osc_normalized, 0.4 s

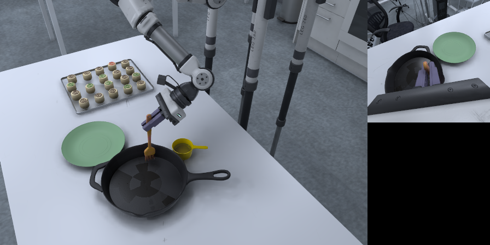R 664 304 915, 80 -14 -58, -18 -98 -1, 6. Base. Camera 923 977 1590, -37 -63 -68, -87 50 0

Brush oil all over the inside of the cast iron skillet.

[0.027, 0.537, 0.000, 0.000, 0.000, 0.000, 1.00, 0.000, 0.000, 0.000]
